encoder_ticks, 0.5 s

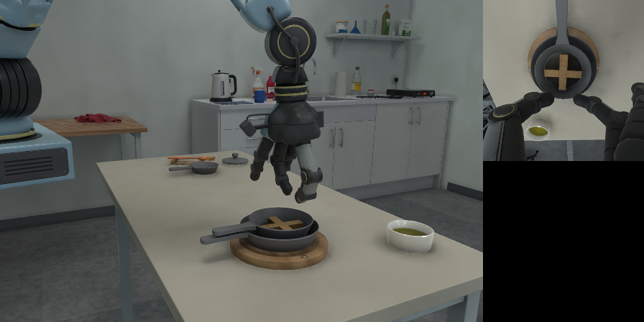R joints 61 30 20 114 -14 35 -108, 498 -422 106, 7 -2 -100, 26 97 0, 33, tips 0 -29 166, 30 120 160, 0 28 168, -30 118 163. Torso joints 481. Camera -24 -959 336, 58 78 -22, 81 -59 1
2746,2386,2279,3345,1892,2446,824,33,0,-29,166,30,120,160,0,28,168,-30,118,163,481

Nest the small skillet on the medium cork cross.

2746,2386,2279,3345,1892,2446,824,152,0,-92,176,30,90,178,0,90,178,-30,91,178,481
